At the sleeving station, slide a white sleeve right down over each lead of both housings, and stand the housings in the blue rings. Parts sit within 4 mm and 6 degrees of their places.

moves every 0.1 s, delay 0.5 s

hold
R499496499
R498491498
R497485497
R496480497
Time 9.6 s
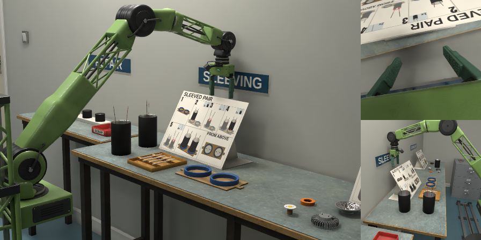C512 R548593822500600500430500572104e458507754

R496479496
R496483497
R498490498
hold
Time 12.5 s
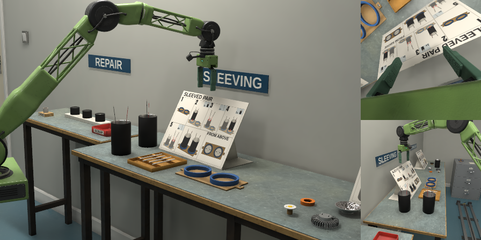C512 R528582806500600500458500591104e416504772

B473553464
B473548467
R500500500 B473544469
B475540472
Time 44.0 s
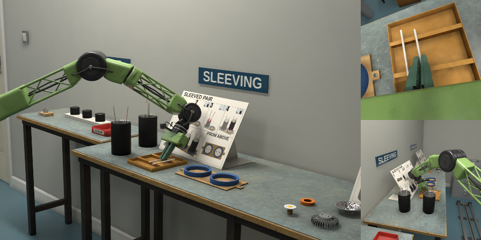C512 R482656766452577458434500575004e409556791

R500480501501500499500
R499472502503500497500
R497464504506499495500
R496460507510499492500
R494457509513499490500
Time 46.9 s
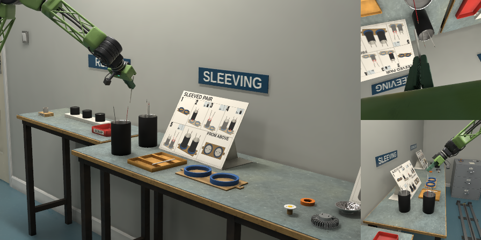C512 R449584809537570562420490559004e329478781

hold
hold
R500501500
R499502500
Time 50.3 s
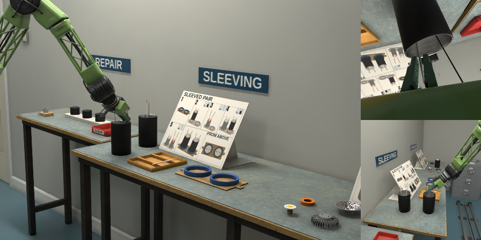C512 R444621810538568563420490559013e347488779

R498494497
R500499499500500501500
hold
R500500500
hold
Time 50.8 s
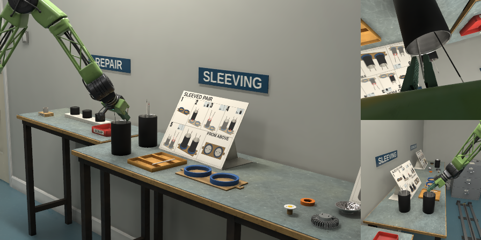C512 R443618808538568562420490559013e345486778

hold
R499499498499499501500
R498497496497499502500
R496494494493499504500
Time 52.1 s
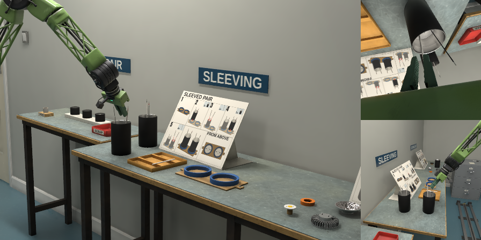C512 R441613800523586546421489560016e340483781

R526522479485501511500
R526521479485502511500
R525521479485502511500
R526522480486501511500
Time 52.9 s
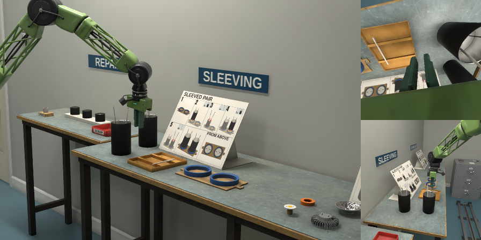C512 R460627782492600504427491568016e370504784

R525521480485501512500
R525520480486501512500
R522518482487501510500
R518514485489501509500
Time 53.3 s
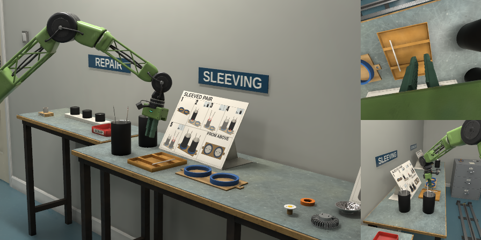C512 R472635773475595484430494572016e388523786

R512510490492501506500
R508508494495500504500
hold
R501502499
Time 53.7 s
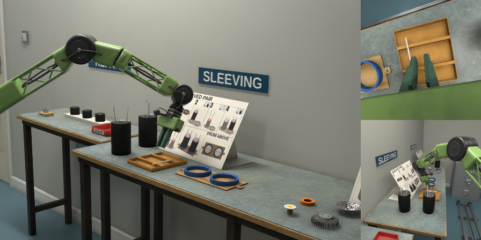C512 R483643764459584465433498574016e404547788

hold
R500501500
hold
hold
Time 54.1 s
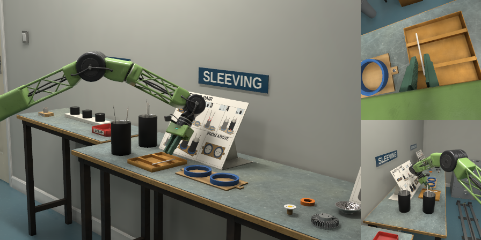C512 R488647760453577457433500575016e410557789

R499505499
R497511497
R496517496500501500500
R496518496
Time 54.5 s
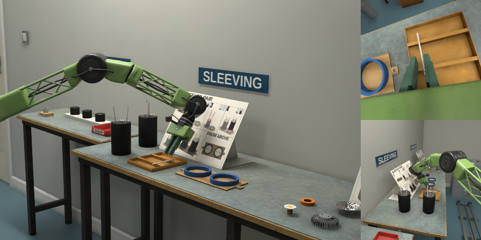C512 R488647760452577457433500574016e410557788

R497515498
R499508499
R500503500
hold
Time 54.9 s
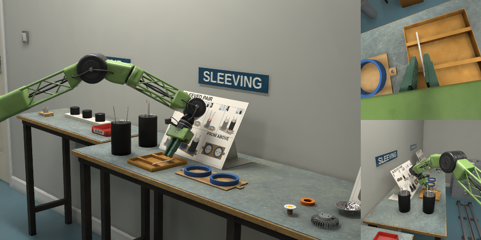C512 R487651759452577457434500575016e410558788

R500499500500500500484
hold
R500500500
hold
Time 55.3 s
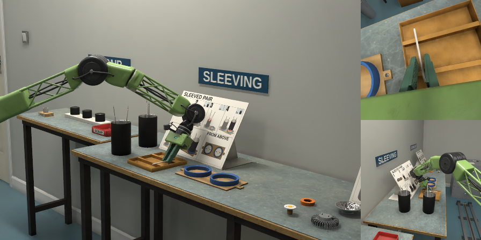C512 R486656759452577457434500575016e411560787

hold
hold
hold
hold
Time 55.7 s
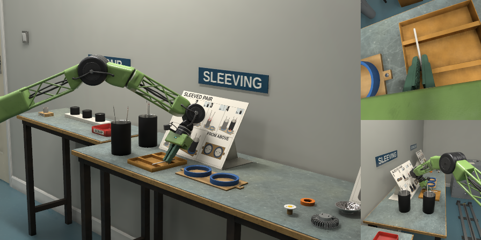C512 R486656759452577457434500575005e411560787

R500496500
R500490500
R499480501501500499500
R498472503503500497500
R495463505505500494500
R492458508507501490500
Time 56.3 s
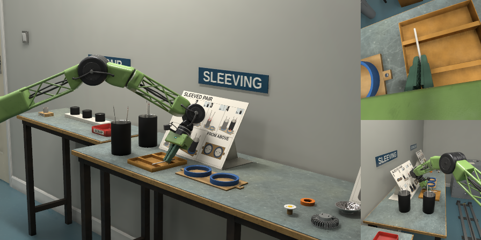C512 R486656759452577457434500575004e411560787

R490456510509501487500
R489456512511500485500
R488455513512500484500
R488454513512501484500
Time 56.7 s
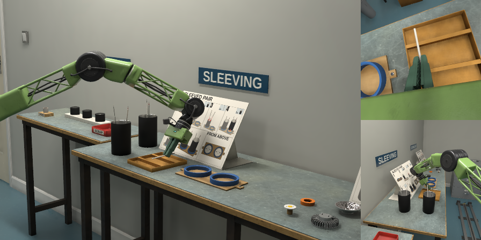C512 R485646759455579460434500575004e405549787

R489455513512501484500
R489455513512501484500
R489453513512501484500
R489454513512500484500
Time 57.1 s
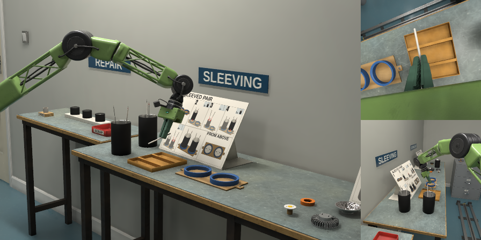C512 R481627764472592472434503575004e388524785

R487458515511500484500
R483462517511500484500
R478472521512500484500
R473480524512501484500
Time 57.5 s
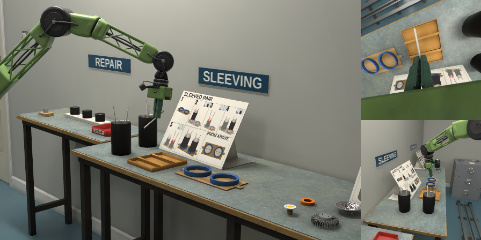C512 R475606770495599489437505577004e367503783

R468488528512501484500
R466494530512500485500
R468497527510500486500
R472498524509500488500
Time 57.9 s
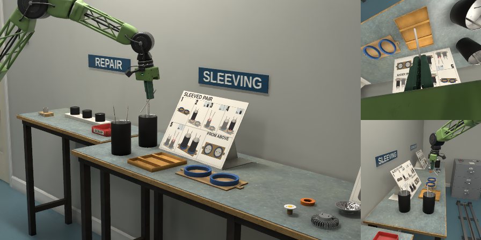C512 R469589777519598506438508578004e345486782

R474497522508500489500
R478497519507500491500
R480497517506500492500
R481498516506500492500
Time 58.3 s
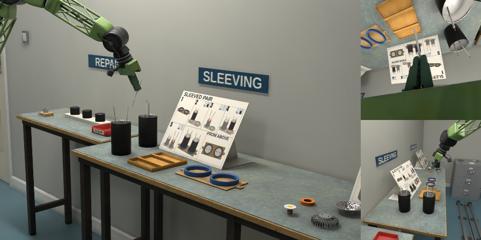C512 R455584789542588522441508580004e324475784

R481498516506500492500
R481498515506500492500
R482498515506500492500
R482498515506500492500
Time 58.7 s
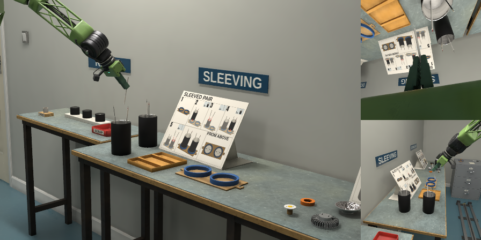C512 R444583798555578531443509582004e312470786

R484500514505499493500
R486502512505499494500
R491504508503500496500
R497506503
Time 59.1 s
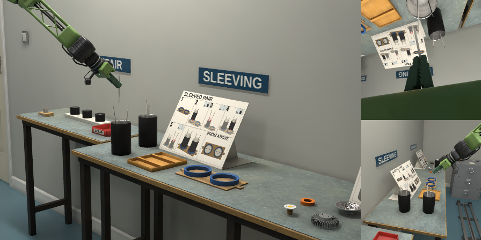C512 R436582805564567537444508583004e304467787

R500505501
R501504500
hold
hold
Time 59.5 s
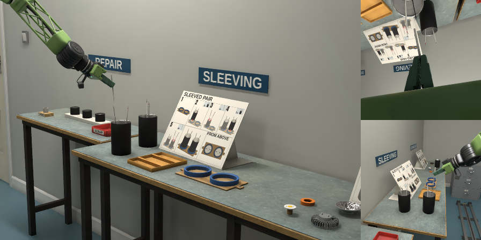C512 R429582810570557542445508583004e301467788

R500501500
R500502500
R499503499
R499503499
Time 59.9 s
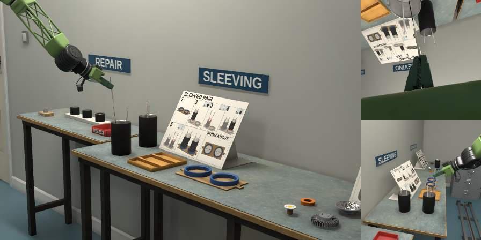C512 R429584811571557542445508583004e302467788

R500503499
R501505500
R500506500
R501507500
R501506499
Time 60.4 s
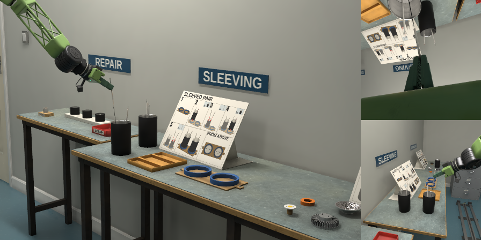C512 R429585811571557542445508583004e303467788

R501504500
R500502500
hold
hold
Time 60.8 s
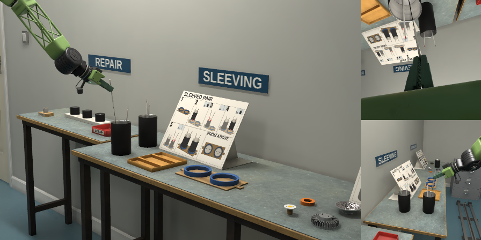C512 R429587811571557542445508583004e305468788

hold
R500505500
R501511500
R503521500
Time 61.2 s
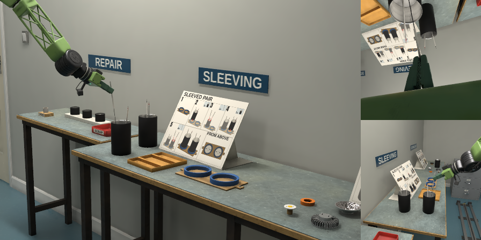C512 R429589810571557542445508583004e306468788

R504528500
R505534500
R504535499
R504536499
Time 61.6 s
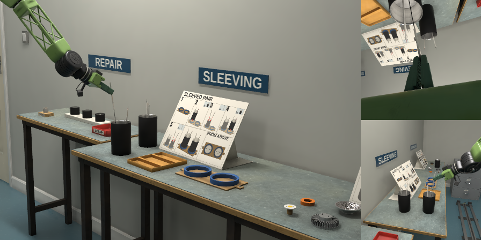C512 R429591810571557542445508583004e308469787

R504534500
R504529500
R502521500
R501513500
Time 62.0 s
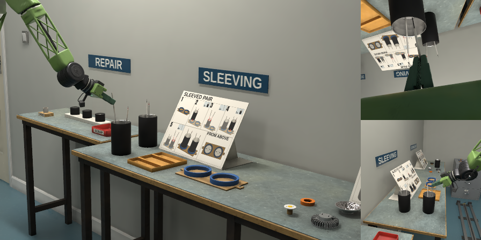C512 R431605810571557542445508583004e321474787

R501506500500500500510
R500502499500500500507
hold
R500500500
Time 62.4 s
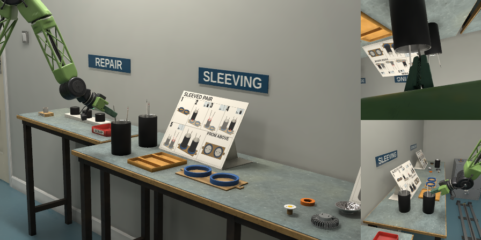C512 R433618810571557542445508583004e334480786

hold
hold
hold
R497496499
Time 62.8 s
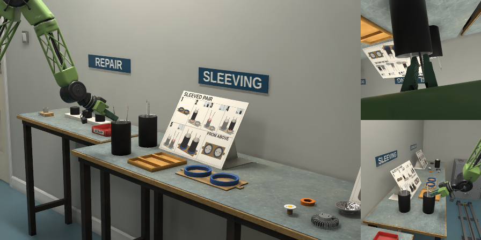C512 R433620810571557542445508583013e335481786

R493491497
R488483494500500501500
R485476492499500502500
R482468491497500504500
R482465492496500507540
R485470494496500508540
R491480496496500508540
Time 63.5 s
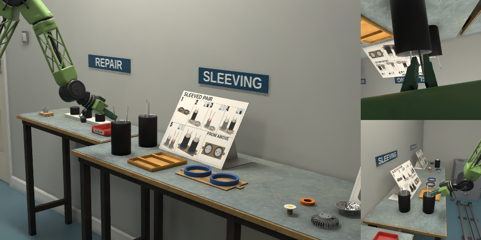C512 R431617809571557542445508583013e330478785

R495485498496500507540
R495486498496500507540
R495487498496500507540
R497491498496500507540
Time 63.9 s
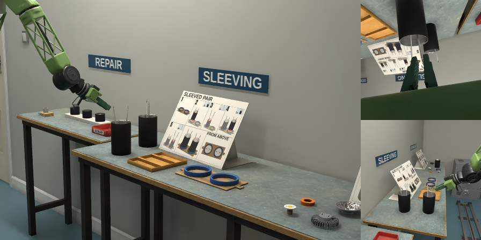C512 R423603806566564539444507583017e310470786

R498494499496500507500
R499497500495500508500
R499497499495500508500
R500497499495500508500
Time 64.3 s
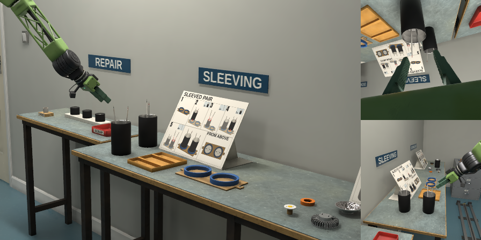C512 R420596804559573535443506582072e302467787

R503500500495500509500
R505502502495500510500
R507502501494500511500
R511503502492500513500
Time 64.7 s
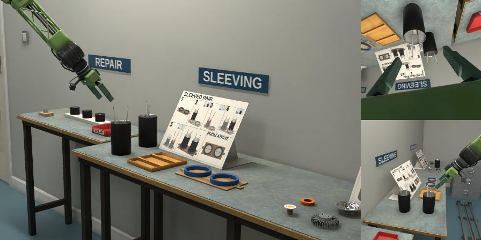C512 R420594804550581530443505582104e300466788

R517506504491500515500
R522507505490500516500
R522506504490500516500
R521505504491500514500
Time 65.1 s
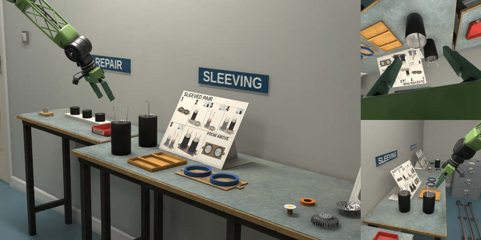C512 R421593804538589523442504581104e305468790

R517504504493500512500
R511503503495500508500
R506502502497500505500
R502500501
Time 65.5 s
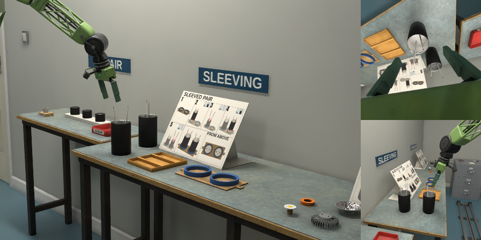C512 R429595806517598510441502581104e322474794

hold
R500500500
hold
hold
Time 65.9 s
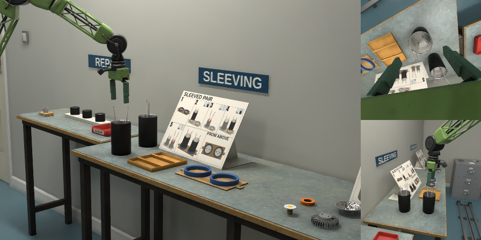C512 R435597807501600500441500581104e333480797

R500506500
R500514500
R500527500
R500536500
R500541500
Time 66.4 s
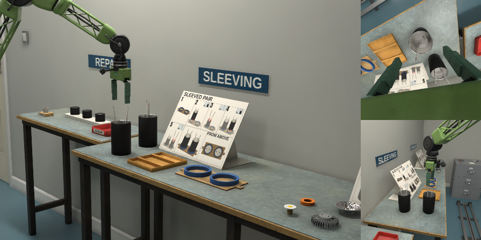C512 R436597807500600500441500581104e334480797

R499539500
R500532500
R500524500
R499515500
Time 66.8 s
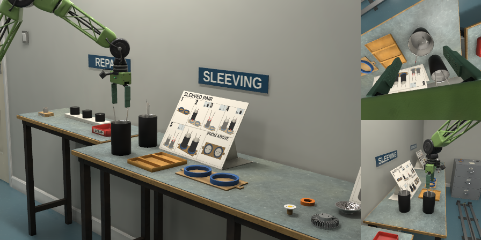C512 R436606807500600500441500581104e339482798

R500508500
R500503500
hold
R500500500500500500460
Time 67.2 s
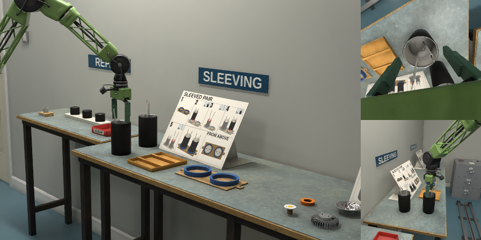C512 R436621807500600500441500581104e346487799

R500499500500500500460
R500500500500500500460
R500500500500500500460
R500500500500500500490
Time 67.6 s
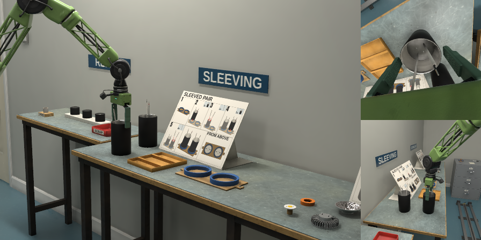C512 R436625807500600500441500581104e347487799

R500500500500500500490
R500500500500500500490
hold
hold
